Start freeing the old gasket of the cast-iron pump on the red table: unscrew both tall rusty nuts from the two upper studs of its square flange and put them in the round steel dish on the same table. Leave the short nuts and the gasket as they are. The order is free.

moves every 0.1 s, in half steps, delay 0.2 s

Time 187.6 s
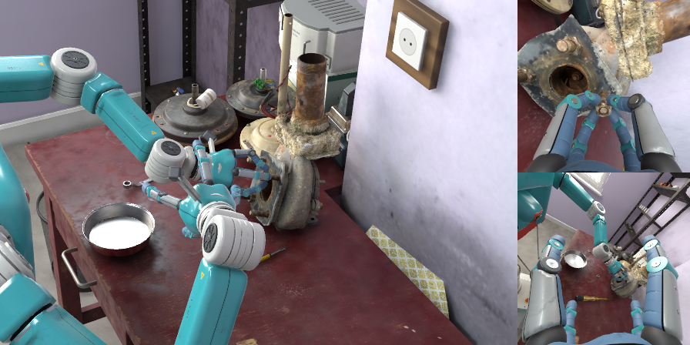C537 R483712517469529591595519526126t500427623i572500623m500572623r428500623e474757439 L513772604592532524501438579017t500514623i515500623m500485623r485500623e411739638

L499496501401466473500e482564487
L499496501401466473500
L499496501401466473500
L499496501401466473500
L500496500399464471500
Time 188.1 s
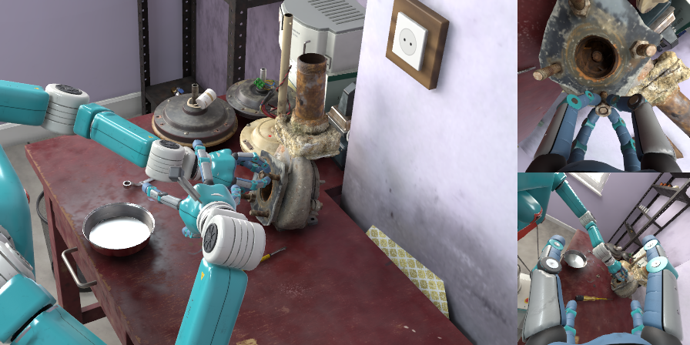C537 R483712517469529591595519526126t500427623i572500623m500572623r428500623e474757439 L513771604592532524469521593017t500514622i515500623m500485623r485500623e406758634

L500496500399464471500
L499496499401466473500
L499496499401466473500e484546443
L499496499401466473500t500490495i485500492m501518491r515500492
L499496499401466473500t500495498i493500497m501509496r508500497
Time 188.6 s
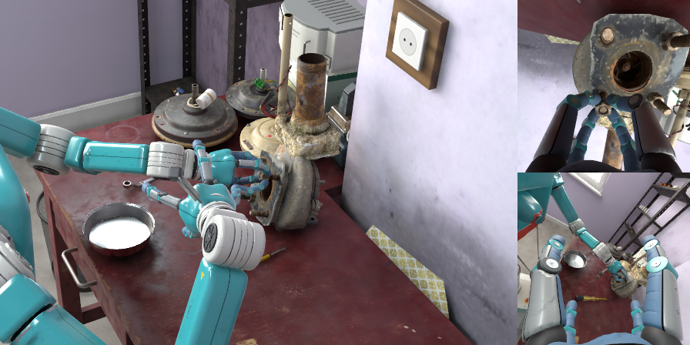C537 R483712517469529591595519526126t500427623i572500623m500572623r428500623e474757439 L513771604592532524463591520017t500515623i515500623m500485623r486500623e401774619

L500496497401466473500t500500499i500500501m500499500r499500500
L499496499454484485500t500501500i501500500m500498500r498500500
L499496499536512508500t500502500i502500500m500497500r497500500
L501496499585530522500t500504500i503500499m500497500r496500500e511472569
L500494497600536526500t500508500i507500499m500492500r492500500
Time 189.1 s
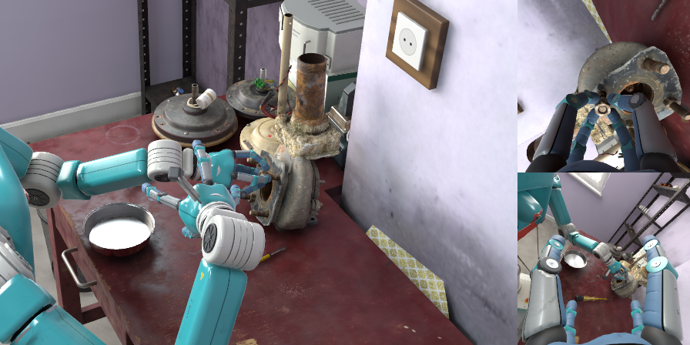C537 R483712518469529591595519526126t500427623i572500623m500572623r428500623e474757439 L513771605592532525473594480022t500517623i519500624m500482624r483500623e399779609

L500496497602534527500
L500496497602534527500t500504500m500495500r495500500
L499496499601534529500i502500500
L499496499599534527500e520438556
L499496499599534527500r499500500
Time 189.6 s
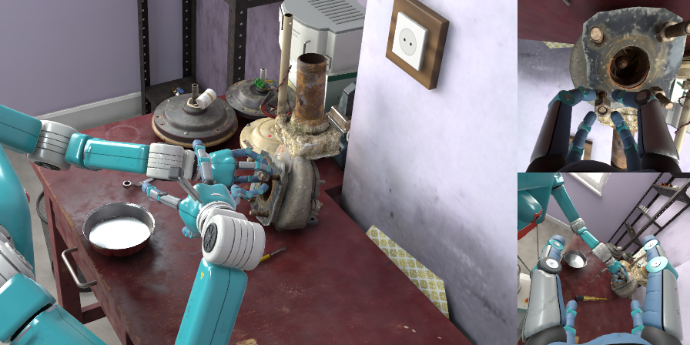C537 R483712518469529591595519526126t500427623i572500623m500572623r428500623e474757439 L513771604592531525460564566036t500524623i525500623m500475624r476500623e403767627

L499496499599534527500
L499496499598534529500
L499496499601534529500
L499496499599534527500
L499496499599534527500e522424509
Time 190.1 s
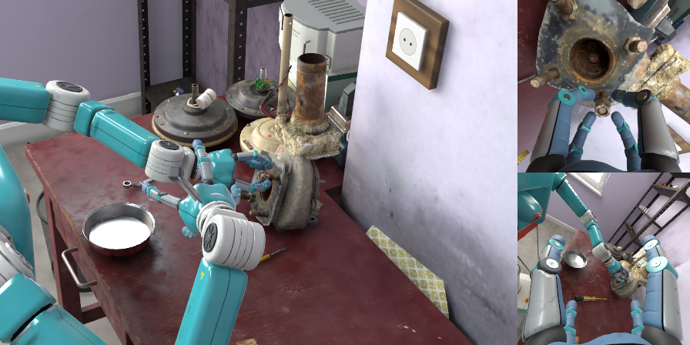C537 R483712518469529591595519526126t500427623i572500623m500572623r428500623e474757439 L513771604592531524484472595036t500524623i525500623m500475624r475500623e408749637

L499496499599534527500
L499496499602534527500
L500498497599532527500
L500496497599532527500
L498496496601534529500e521426471
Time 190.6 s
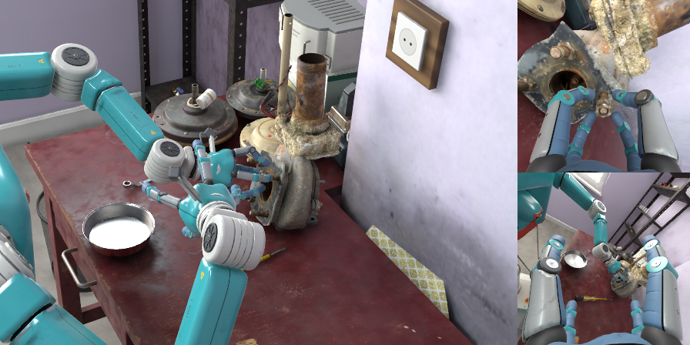C537 R483712518469529591595519526126t500427623i572500623m500572623r428500623e474757439 L513772604592531525527406520036t500524623i525500623m500475624r475500623e414729637

L497498497599534527500
L499496499599532527500
L499498499599532527500m500502499r501500500
L498498496599534527500t500496500i495500500m500506499r505500500
L497498497599534527500m500506500
